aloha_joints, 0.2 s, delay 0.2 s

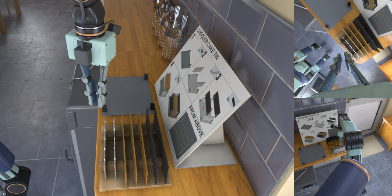R joints 0 21 -15 98 6 62 -81, 504 -96 193, 0 0 -100, 90 -43 0, 14. Torso joints 435. Base. Camera 551 -622 604, 13 78 -62, 99 -13 5
[-0.005, 0.373, -0.258, 1.704, 0.105, 1.078, -1.415, 0.10, 0.435, 0.000, 0.000, 0.000]

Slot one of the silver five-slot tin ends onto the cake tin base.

[0.099, 0.454, -0.195, 1.701, 0.106, 0.987, -1.755, 0.10, 0.435, 0.000, 0.000, 0.000]
